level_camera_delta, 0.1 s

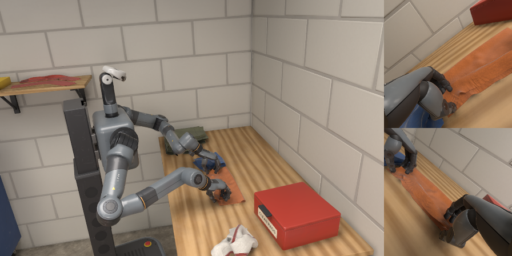R 71 819 1165, 13 98 15, 88 -18 44, 30, tips 17 24 124, 26 69 124, 6 70 124, -14 67 121. L 54 825 1417, 6 100 -5, -99 5 -14, 28, tips 16 -24 123, 25 -67 124, 6 -71 124, -14 -66 121. Base. Camera 844, -2 37 93, 100 6 0

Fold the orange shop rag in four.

R495498500500500501501t500499500i500501500m500500500r500503500 L495500499500500500507t501502500i501491499m500500501r499496500 B500500500
